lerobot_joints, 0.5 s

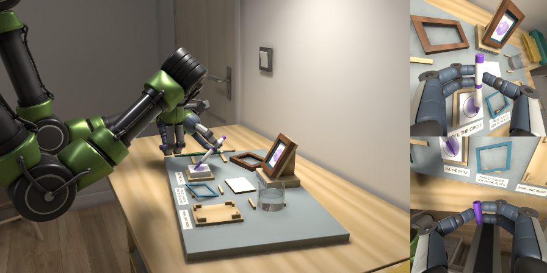R joints -26 17 108 53 -103 126, 453 85 993, -7 20 -98, 22 -95 -21, 7, tips 0 -13 129, 12 11 130, -12 12 130. L joints 20 4 97 81 -86 63, 608 198 944, 67 -44 -60, -13 -86 49, 6, tips 0 12 128, 12 -11 130, -12 -10 130. Torso joints 639. Base. Camera 384 -812 1310, 17 94 -30, 98 -18 -2
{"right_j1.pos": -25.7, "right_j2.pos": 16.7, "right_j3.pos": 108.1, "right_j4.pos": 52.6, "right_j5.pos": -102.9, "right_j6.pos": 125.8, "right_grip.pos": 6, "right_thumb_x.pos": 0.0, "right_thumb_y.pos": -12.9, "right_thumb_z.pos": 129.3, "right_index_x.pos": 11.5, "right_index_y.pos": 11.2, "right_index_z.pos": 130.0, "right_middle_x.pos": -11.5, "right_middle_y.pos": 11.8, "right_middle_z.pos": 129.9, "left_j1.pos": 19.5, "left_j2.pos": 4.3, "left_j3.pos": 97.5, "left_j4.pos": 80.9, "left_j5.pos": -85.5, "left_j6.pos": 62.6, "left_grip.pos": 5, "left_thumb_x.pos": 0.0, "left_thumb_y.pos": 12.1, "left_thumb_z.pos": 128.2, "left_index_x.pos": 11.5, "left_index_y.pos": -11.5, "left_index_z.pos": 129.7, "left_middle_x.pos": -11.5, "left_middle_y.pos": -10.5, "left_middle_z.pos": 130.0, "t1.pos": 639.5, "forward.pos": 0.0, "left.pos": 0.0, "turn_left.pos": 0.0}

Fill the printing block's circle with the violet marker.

{"right_j1.pos": -25.7, "right_j2.pos": 16.7, "right_j3.pos": 108.0, "right_j4.pos": 52.6, "right_j5.pos": -102.9, "right_j6.pos": 125.8, "right_grip.pos": 0, "right_thumb_x.pos": 0.0, "right_thumb_y.pos": -6.3, "right_thumb_z.pos": 125.8, "right_index_x.pos": 11.5, "right_index_y.pos": 5.9, "right_index_z.pos": 127.5, "right_middle_x.pos": -11.5, "right_middle_y.pos": 7.5, "right_middle_z.pos": 127.7, "left_j1.pos": 21.7, "left_j2.pos": 8.0, "left_j3.pos": 92.8, "left_j4.pos": 81.4, "left_j5.pos": -87.5, "left_j6.pos": 61.1, "left_grip.pos": 0, "left_thumb_x.pos": 0.0, "left_thumb_y.pos": 2.2, "left_thumb_z.pos": 123.4, "left_index_x.pos": 11.5, "left_index_y.pos": -0.3, "left_index_z.pos": 122.2, "left_middle_x.pos": -11.5, "left_middle_y.pos": -3.3, "left_middle_z.pos": 126.8, "t1.pos": 639.5, "forward.pos": 0.0, "left.pos": 0.0, "turn_left.pos": 0.0}
